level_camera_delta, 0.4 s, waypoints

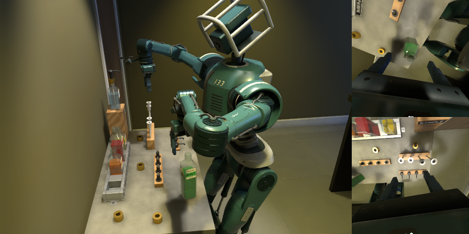R -160 487 1336, 0 100 0, -25 0 97, 68. L 24 586 905, 1 100 0, 95 -1 32, 96. Base. Camera 821, -2 45 90, 100 3 0

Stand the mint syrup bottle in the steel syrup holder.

R500500500 L502542498500499501500 B500500500
